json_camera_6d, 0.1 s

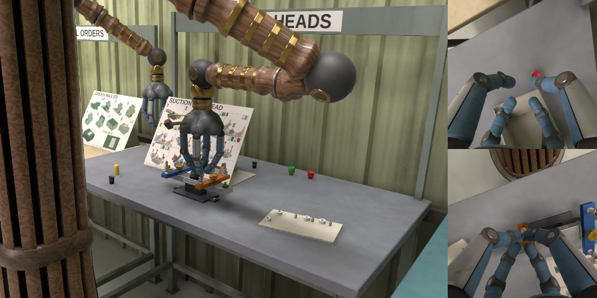R -68 55 1237, -3 97 26, 21 -25 94, 16, tips 0 -17 179, 17 0 180, 0 19 179, -17 0 180. L -293 -119 1812, -3 96 26, 30 -24 92, 42, tips 0 31 179, 31 0 178, 0 -30 179, -30 0 179. Base. Camera 507, 3 -96 -26
{"right": {"position": [-0.068, 0.055, 1.237], "rotation": [-0.977, -0.079, 0.198, 0.211, -0.250, 0.945], "gripper": 0.016, "thumb": [0.000, -0.017, 0.179], "index": [0.017, 0.000, 0.180], "middle": [0.000, 0.019, 0.179], "ring": [-0.017, 0.000, 0.180]}, "left": {"position": [-0.293, -0.119, 1.812], "rotation": [-0.954, -0.106, 0.282, 0.299, -0.242, 0.923], "gripper": 0.042, "thumb": [0.000, 0.031, 0.179], "index": [0.031, 0.000, 0.178], "middle": [0.000, -0.030, 0.179], "ring": [-0.030, 0.000, 0.179]}, "base": [0.000, 0.000, 0.000]}

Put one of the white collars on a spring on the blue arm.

{"right": {"position": [-0.048, 0.044, 1.215], "rotation": [-0.979, -0.077, 0.189, 0.203, -0.249, 0.947], "gripper": 0.023, "thumb": [0.000, -0.021, 0.180], "index": [0.021, 0.000, 0.179], "middle": [0.000, 0.021, 0.179], "ring": [-0.021, 0.000, 0.179]}, "left": {"position": [-0.293, -0.119, 1.813], "rotation": [-0.954, -0.107, 0.281, 0.299, -0.243, 0.923], "gripper": 0.042, "thumb": [0.000, 0.032, 0.179], "index": [0.031, -0.001, 0.179], "middle": [-0.001, -0.031, 0.179], "ring": [-0.030, 0.000, 0.179]}, "base": [0.000, 0.000, 0.000]}
